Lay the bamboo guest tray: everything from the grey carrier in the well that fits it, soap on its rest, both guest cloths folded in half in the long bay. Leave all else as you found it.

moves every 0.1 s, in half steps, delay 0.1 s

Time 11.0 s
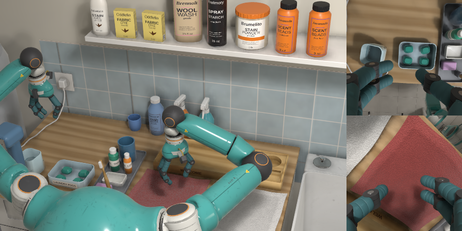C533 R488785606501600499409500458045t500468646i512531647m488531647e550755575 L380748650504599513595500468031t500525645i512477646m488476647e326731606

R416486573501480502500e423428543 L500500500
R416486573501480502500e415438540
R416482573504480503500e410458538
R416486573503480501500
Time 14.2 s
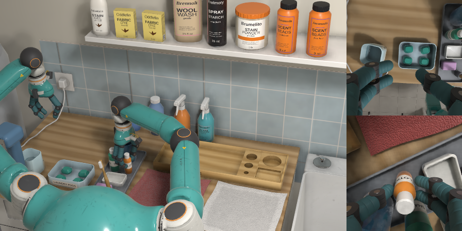C533 R444800649500600500437500422027t500478646i512522647m488522647e498748597 L380748650504599513595500468031t500525645i512477646m488476647e326730605

Rt500503499i500497499m500497499
Rt500505498i500496499m500496499
Rt500508497i500494498m500494498
R500488500
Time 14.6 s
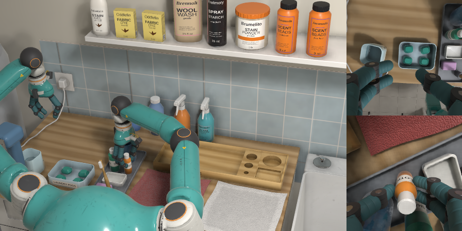C533 R444800649500600500437500422023t500480645i512520646m488520646e498748597 L380748650504599513595500468031t500525645i512477646m488476647e326730605

R500470500
R509446500500496500500m500494498
R524430499500490500500
R544432498500482500500
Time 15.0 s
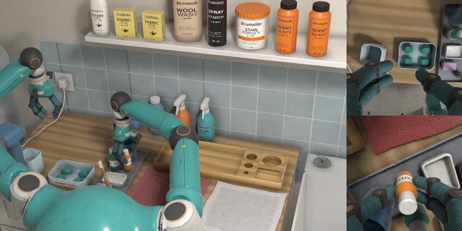C533 R445794649500600500438500421021t500481645i512519646m488519646e498745597 L380748650504599513595500468031t500525645i512477646m488476647e326730605

R565448496500474500500
R577466497500468500500
R581482497498464501500
R582492495498464501500
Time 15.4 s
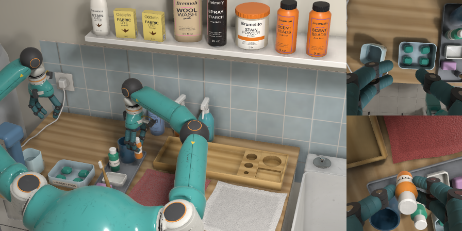C533 R458782648500600500453500412021t500481645i512519646m488519646e508739594 L380748650504599513595500468031t500525645i512477646m488476647e326730605

R582496495500464500500
R583498496500464500500
R583500496500464500500
R583500496500464500500
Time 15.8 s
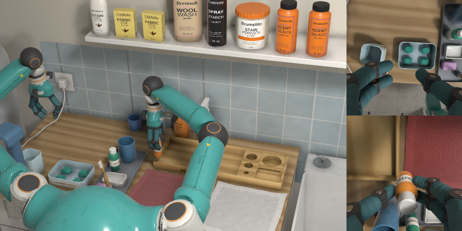C533 R476781647500600500479500402021t500481645i512519646m488519646e522740591 L380748650504599513595500468031t500525645i512477646m488476647e326730605

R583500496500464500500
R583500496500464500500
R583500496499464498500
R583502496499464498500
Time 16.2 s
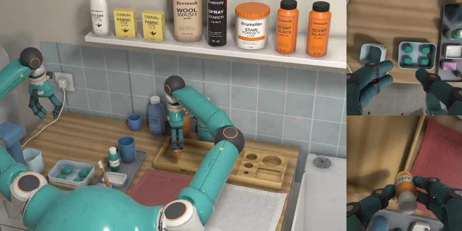C533 R494781646500600500506500400021t500481645i512519646m488519646e533741585 L380748650504599513595500468031t500525645i512477646m488476647e326730605

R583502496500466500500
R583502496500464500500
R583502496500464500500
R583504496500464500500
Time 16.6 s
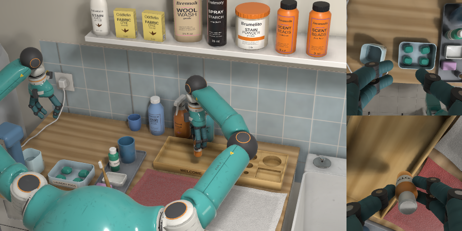C533 R512782645500600500532500405021t500481645i512519646m488519646e542742580 L380748650504599513595500468031t500525645i512477646m488476647e326730605

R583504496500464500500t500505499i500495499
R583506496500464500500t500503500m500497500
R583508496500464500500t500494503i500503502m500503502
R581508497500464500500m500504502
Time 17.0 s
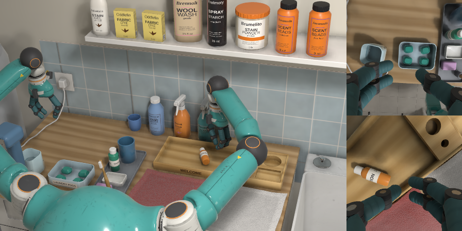C533 R530783644500600500556500417008t500488643i512513645m488513644e548743575 L380748650504599513595500468031t500525645i512477646m488476647e326730605

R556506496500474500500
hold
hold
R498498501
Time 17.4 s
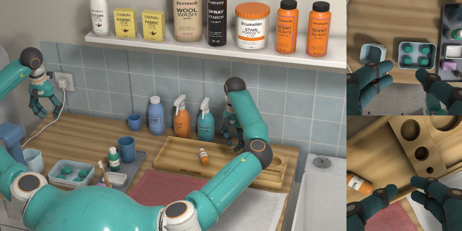C533 R542784644500600500570500429018t500481646i512517647m488517646e551744572 L380748650504599513595500468031t500525645i512477646m488476647e326730605

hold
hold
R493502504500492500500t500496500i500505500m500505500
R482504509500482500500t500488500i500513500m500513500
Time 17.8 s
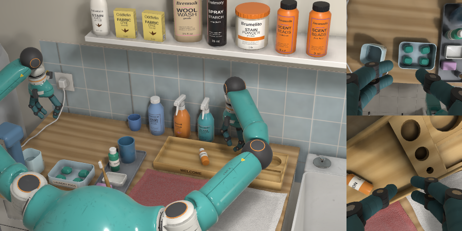C533 R542784644500600500570500429018t500481646i512517647m488517646e551744572 L380748650504599513595500468031t500525645i512477646m488476647e326730605

R470508517500472500500t500487500i500513500m500513500
R462510521500464500500t500491500
R456510524500458500500
R454512525500454500500
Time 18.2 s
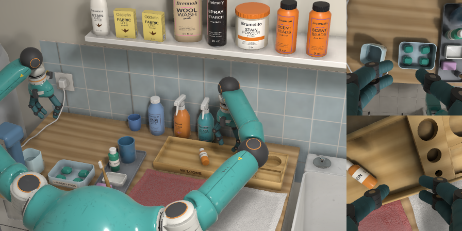C533 R536785647500600500583500444043t500469646i512529647m488529646e548745575 L380748650504599513595500468031t500525645i512477646m488476647e326730605

R453512526501454502500
R453512528501454502500
R453512528500454500500
R456512529500456500500
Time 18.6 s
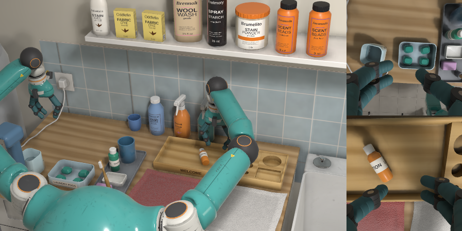C533 R526787653500600500597500475046t500468646i512531647m488531646e541746581 L380748650504599513595500468031t500525645i512477646m488476647e326730605

R459510530500456500500
R463510530500460500500
R473508527500468500500
R485506523501478502500
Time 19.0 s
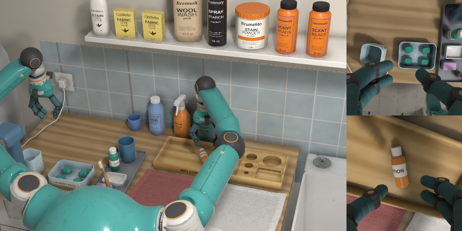C533 R517790659500600499600500507046t500468646i512531647m488531646e531746587 L380748650504599513595500468031t500525645i512477646m488476647e326730605

R496502513
R500502504502498499500
hold
hold
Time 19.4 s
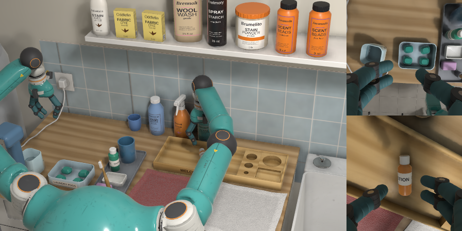C533 R515791662500600500599500517046t500468646i512531647m488531646e527747590 L380748650504599513595500468031t500525645i512477646m488476647e326730605

R503518501500504500500
R504540500500506500500
R503556501
R501560502500502500500
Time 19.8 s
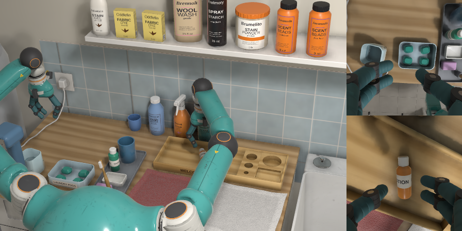C533 R515795662500600500599500515046t500468646i512531647m488531646e528749590 L380748650504599513595500468031t500525645i512477646m488476647e326730605

R500550500
R499534498
R500516500
hold
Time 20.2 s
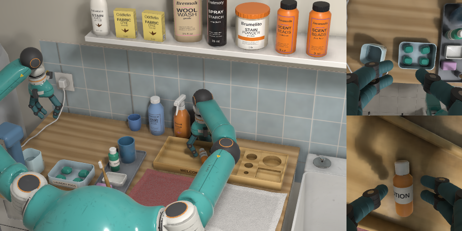C533 R516805662500600500599500514046t500468646i512531647m488531646e529754589 L380748650504599513595500468031t500525645i512477646m488476647e326730605

R500500500
hold
Rt500505500i500496500m500496500
Rt500512500i500488500m500488500
Rt500513500i500488500
Rt500502499i500498499m500499500
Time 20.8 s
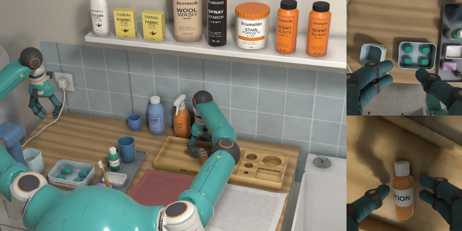C533 R516806662500600500599500514037t500473646i512527647m488527646e530755589 L380748650504599513595500468031t500525645i512477646m488476647e326730605

Rt500505498i500496499m500497499
Rt500508497i500494498m500495498
Rt500510497i500492498m500493498
R500494500500492500500t500508498
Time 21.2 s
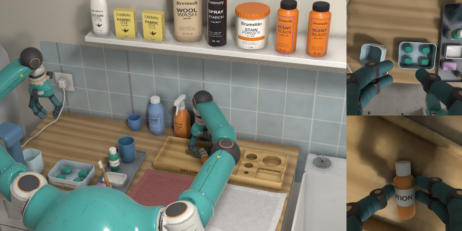C533 R516806662500600500599500514025t500479645i512521646m488522646e530755589 L380748650504599513595500468031t500525645i512477646m488476647e326730605

R499490498500482500500
R499490498500468500500
R500496496500456500500
R499500494498450501500
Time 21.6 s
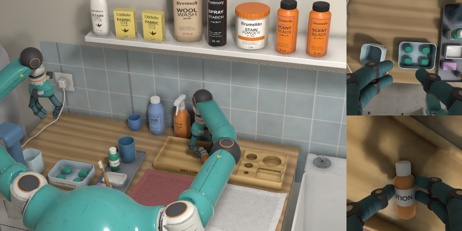C533 R516804662500600500596500527024t500480645i512521646m488521646e530754589 L380748650504599513595500468031t500525645i512477646m488476647e326730605

R497502495498446501500
R497500495501446502500
R500500496501446502500
R500500496500446500500
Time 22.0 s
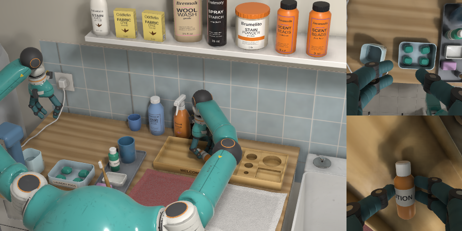C533 R515804661500600500579500562024t500480645i512521646m488521646e531754588 L380748650504599513595500468031t500525645i512477646m488476647e326730605

R497500495500446500500
R497498495500446500500
R500498496500446500500
R500500496500448500500
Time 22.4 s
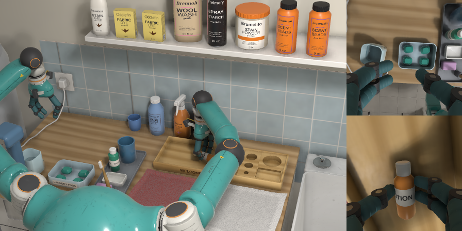C533 R515804660500600500548500588024t500480645i512521646m488521646e533754588 L380748650504599513595500468031t500525645i512477646m488476647e326730605

R498502496498454501500
R498506496498466501500
R499508498500480500500
R499508498
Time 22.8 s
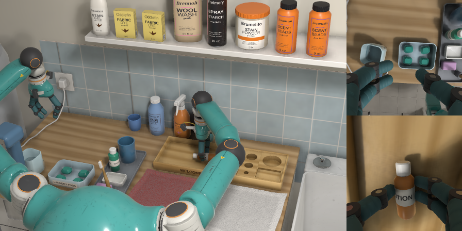C533 R515805659500600500516500599024t500480645i512521646m488521646e533754587 L380748650504599513595500468031t500525645i512477646m488476647e326730605

R500502500500498500500
R502500499
hold
Rt500505498i500495499m500496499
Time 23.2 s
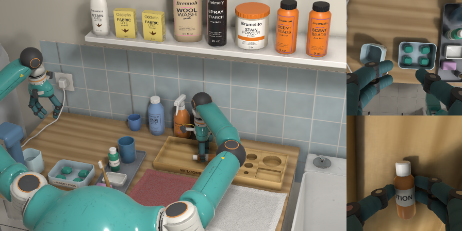C533 R515806659500600500512500599024t500480645i512521646m488521646e533755587 L380748650504599513595500468031t500525645i512477646m488476647e326730605

Rt500502500i500498500m500499500
Rt500499500i500501500m500501500
Rt500498500i500502500m500502500
Rt500497500i500503500m500503500
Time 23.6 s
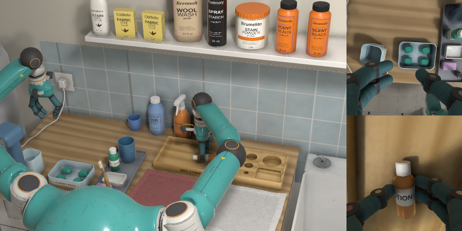C533 R515806659500600500512500599026t500479645i512522647m488523646e534755587 L380748650504599513595500468031t500525645i512477646m488476647e326730605

Rt500496500i500504500m500504500
Rt500494500i500504500m500504500
Ri500503500
Ri500502500
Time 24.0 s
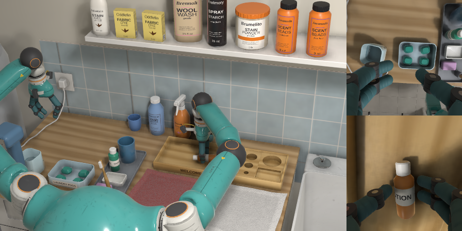C533 R515806659500600500512500599036t500473645i512526647m488527646e534755587 L380748650504599513595500468031t500525645i512477646m488476647e326730605

hold
Rt500499500
R498500501500500496500
R498500501499500489500
R496500500497500481500
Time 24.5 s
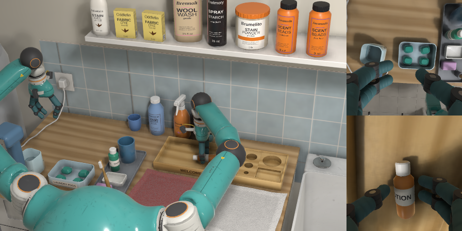C533 R515806659502600500513500599039t500471645i512528647m488527646e533754587 L380748650504599513595500468031t500525645i512477646m488476647e326730605

R494502501498500474500
R492500502496500470500
R494502501496500470500
R496500502497500477500
